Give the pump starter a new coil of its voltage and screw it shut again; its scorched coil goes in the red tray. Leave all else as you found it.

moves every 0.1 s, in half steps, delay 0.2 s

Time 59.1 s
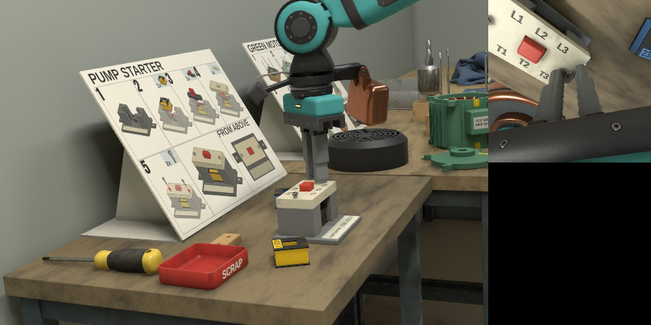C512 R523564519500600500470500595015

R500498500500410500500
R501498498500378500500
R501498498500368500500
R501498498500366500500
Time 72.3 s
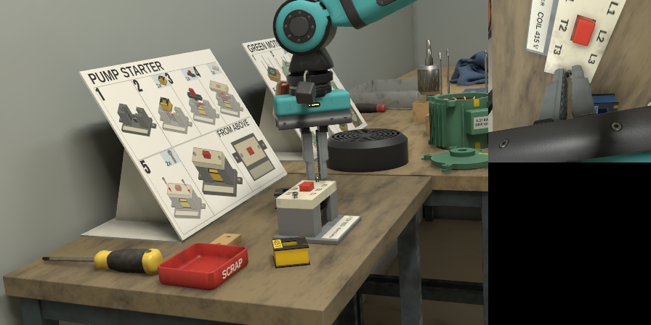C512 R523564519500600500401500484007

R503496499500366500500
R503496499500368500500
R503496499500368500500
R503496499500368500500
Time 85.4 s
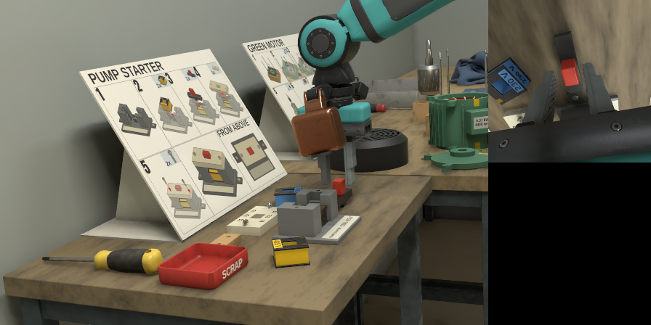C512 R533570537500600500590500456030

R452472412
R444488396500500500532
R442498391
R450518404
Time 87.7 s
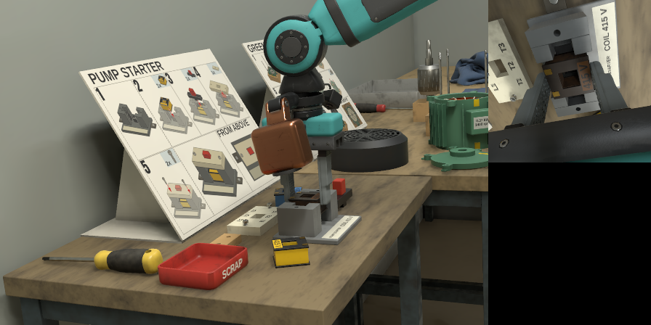C512 R518568508500600500590500456045

R434474436500502500500
R419492420
R412502412
R409506408499502502500
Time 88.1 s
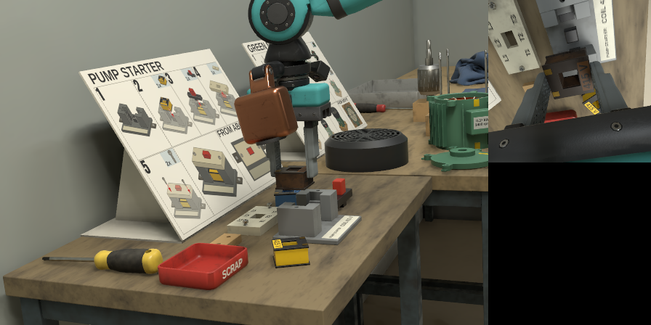C512 R511558502500600500590500456045

R409506410
R409506410499502502500
R413512414
R421522421500502500500
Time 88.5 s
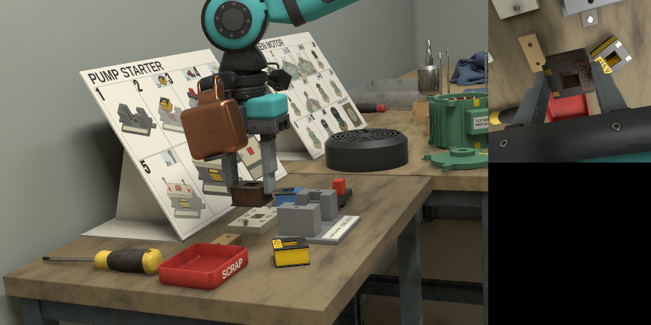C512 R495559486500600500589500455045

R445536444
R470546470
R491534491
hold
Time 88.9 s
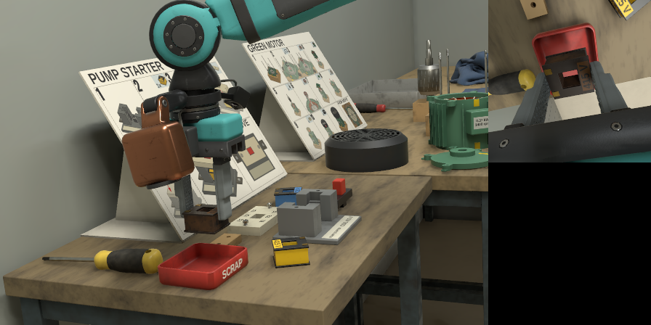C512 R481563472501600501589500454045

hold
hold
hold
hold
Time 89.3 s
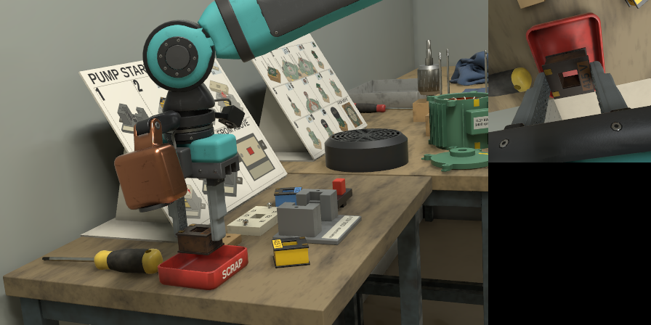C512 R479568470500600500589500454045

hold
R503496504
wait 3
R504520502
R504540502
R503546504
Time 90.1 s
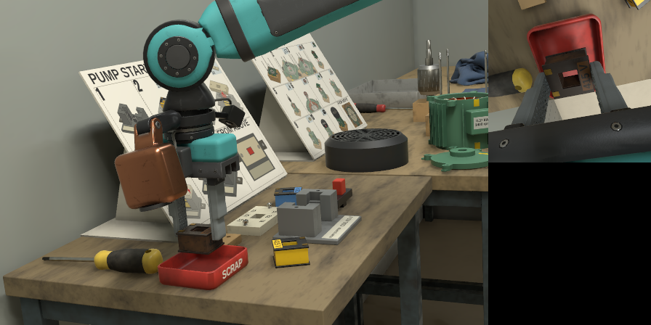C512 R479568471500600500589500454045

R504534502
hold
R502504501
R502498501
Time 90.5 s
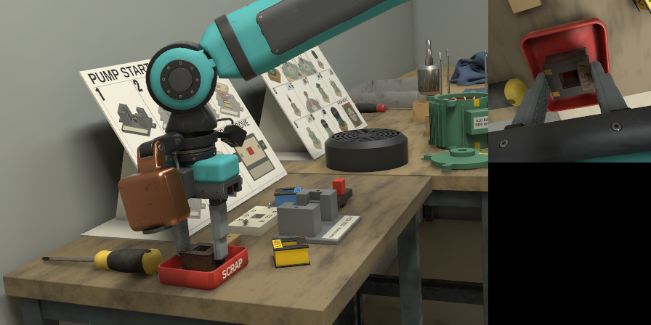C512 R479575471500600500589500454045

hold
hold
R502498501499500502510
R502498501499500502508
hold
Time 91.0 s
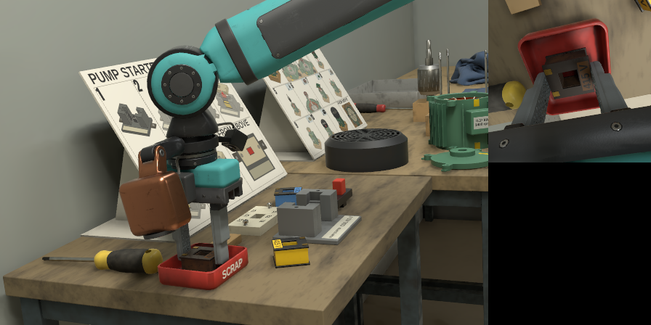C512 R479576471500600500589500454045

hold
R502492501
R504466502
R508440502500506500500
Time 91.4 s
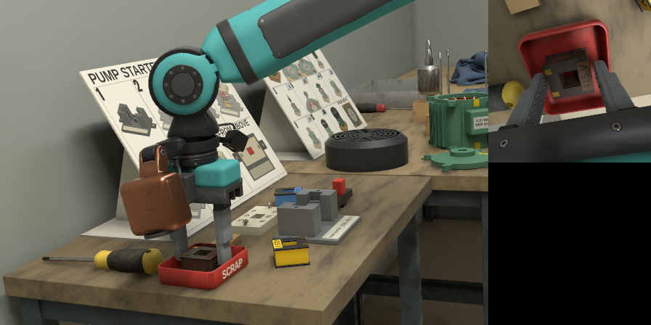C512 R479576471500600500589500454053

R518436504500540500500
R530452506500576500500
R540476509498608499500
R547488510500622500510
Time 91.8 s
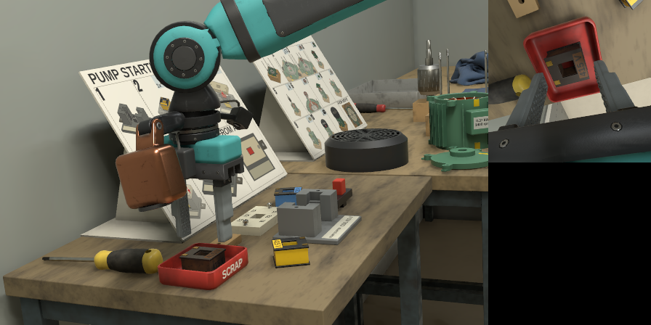C512 R481568471499600500582501442053

R551494510500628500500
R552498508500630500500
R551496510500630500500
R551498510500630500500
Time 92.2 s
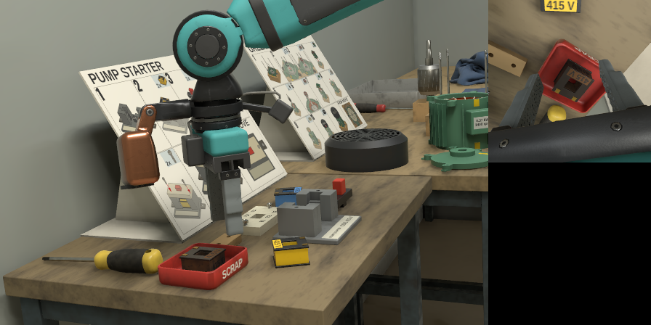C512 R489566473500600500520500402063

R551496510500630500500
R552496508500630500500
R552496508500630500500
R551500510501628498500
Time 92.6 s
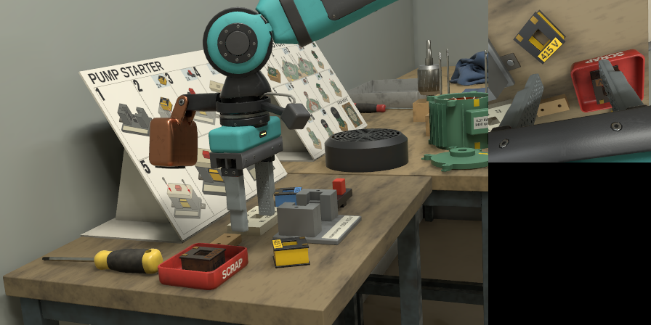C512 R498566475500600500442500418063

R545508509501612498500
R535516506501588498500
R521514504500552500500
R510506503500524500500
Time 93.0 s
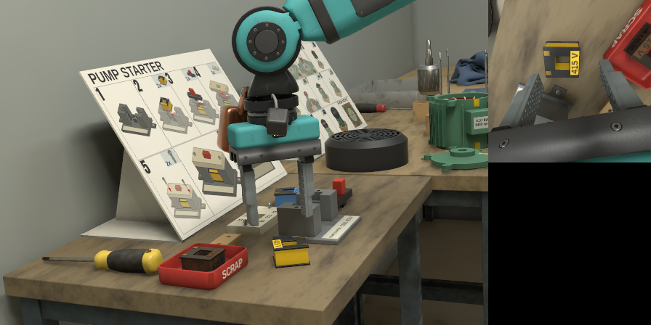C512 R507567476500600500402500481063

R504498502
hold
hold
hold
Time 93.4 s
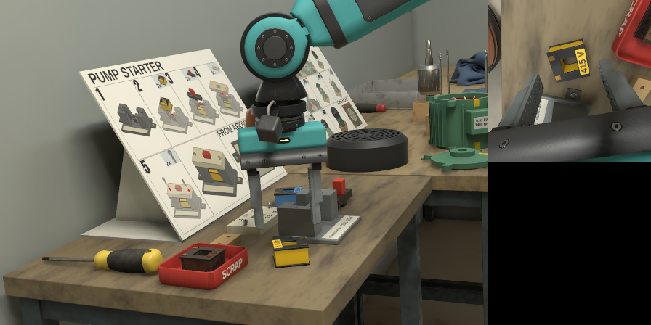C512 R508568476500600500400500497063

hold
hold
R503498499
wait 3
R502522501
R502548501
R502560501
R502552501
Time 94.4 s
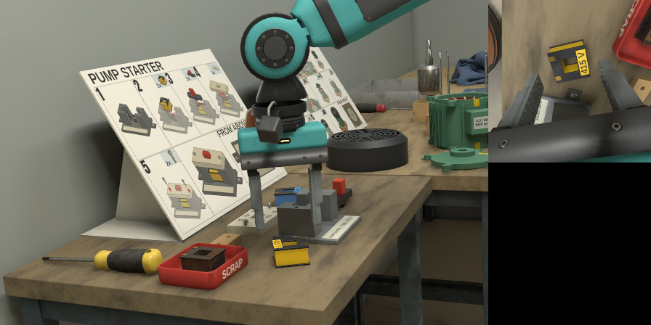C512 R508569476500600500400500497063

R503530499
hold
hold
hold
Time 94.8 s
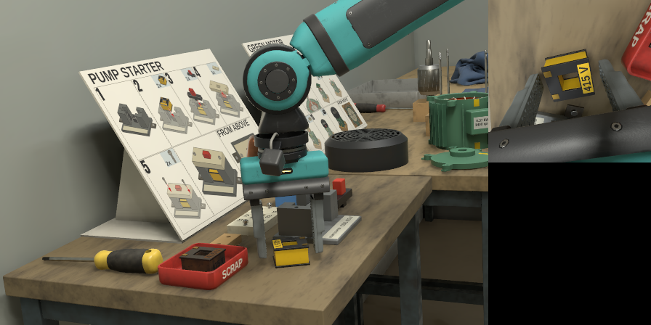C512 R508579476500600500400500497063

R502496501500500500473
hold
hold
hold
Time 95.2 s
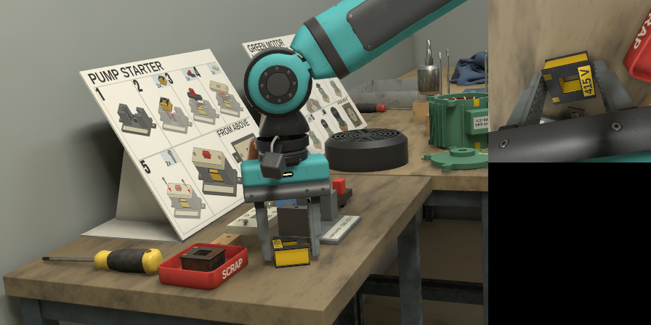C512 R508579476500600500400500497045

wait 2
R500472500
R500446500
R502424501
R504420502500496500500
R505426512500476500500
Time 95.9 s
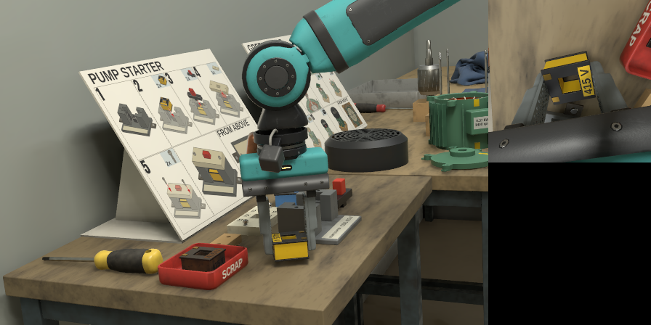C512 R508576476500600500400500497045

R507440521500452500500
R512462535500422500500
R514482543500400500500
R516492548500386500500
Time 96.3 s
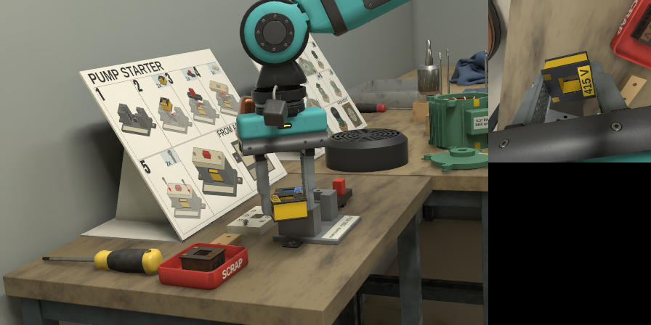C512 R509563478500600500401500484045

R517496551500382500500
R517496551499382502500
R517496551499382502500
R517496551499382502500
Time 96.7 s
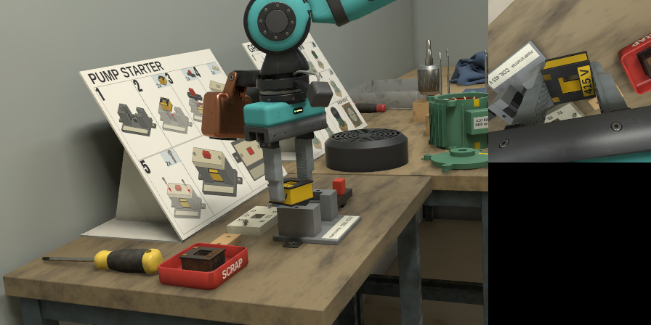C512 R511561486501600500432500426045

R517498551502382501500
R517498551502382501500
R515498550500380500500
R516498548500380500500
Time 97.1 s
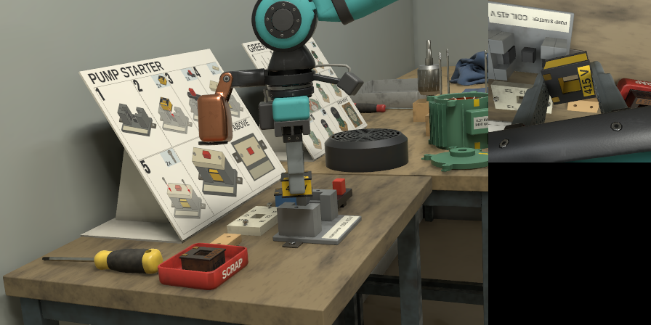C512 R514561495500600500500500400045

R514500547500380500500
R515508541500396500500
R511524532501424498500
R508530520501456498500
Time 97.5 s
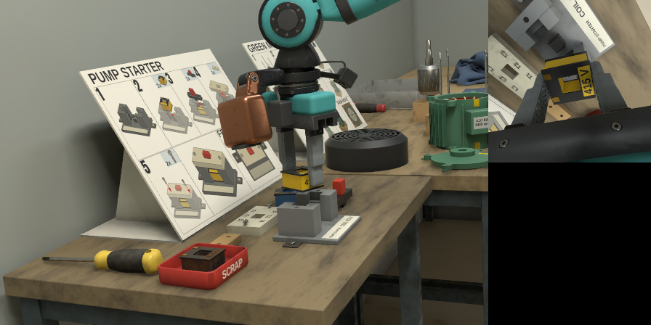C512 R516561504499600500568500427045

R504522511
hold
hold
hold
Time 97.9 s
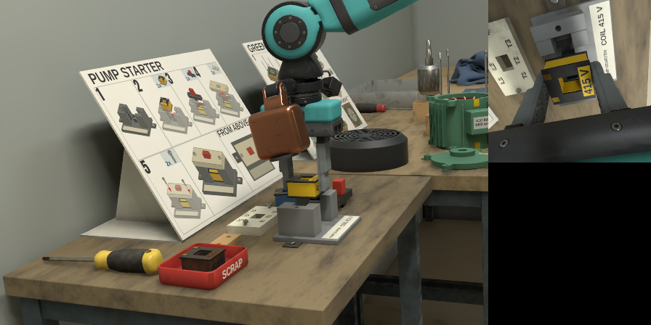C512 R518566509500600500590500455045

R503498499500498500500
R503500499
R503502499
R503506499
R500508500
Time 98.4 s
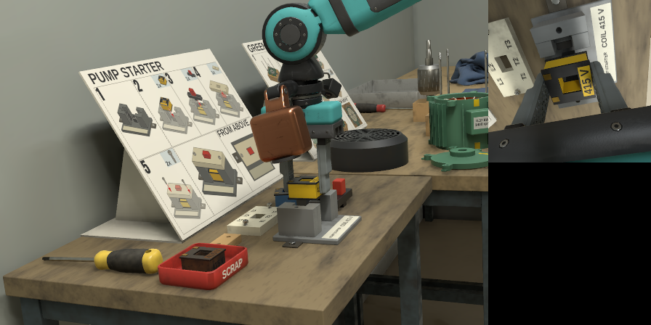C512 R518566509500600500590500456045

R500510500
R500510500
R503510499
R503510499
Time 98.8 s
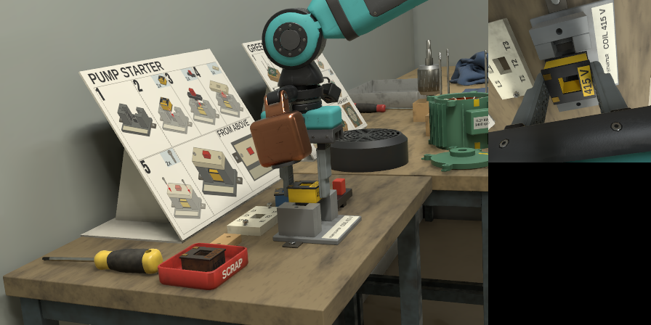C512 R517568509500600500590500456045

R503510499
R503508499
R503508499
R502508501
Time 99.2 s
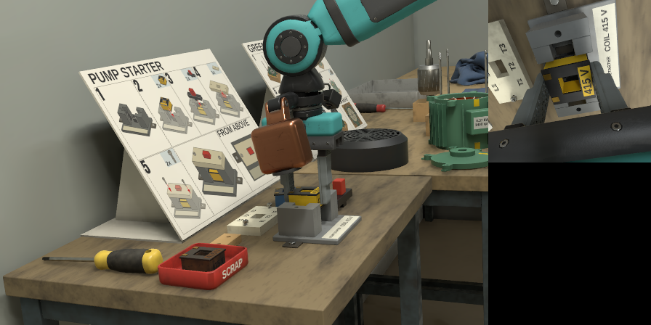C512 R518570509500600500590500456045

R500510500
R500510500
R501510498
R503510499
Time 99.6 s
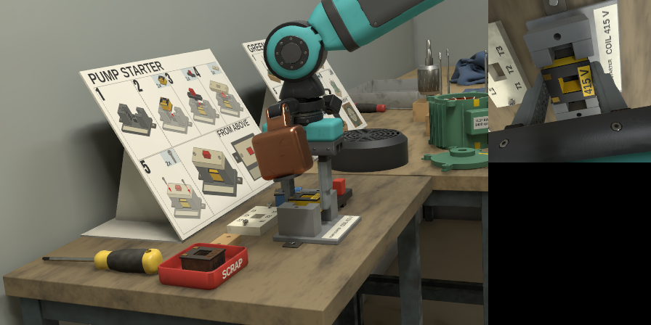C512 R518573509500600500590500456045

R503510499
R503510499
R502510501
R502510501
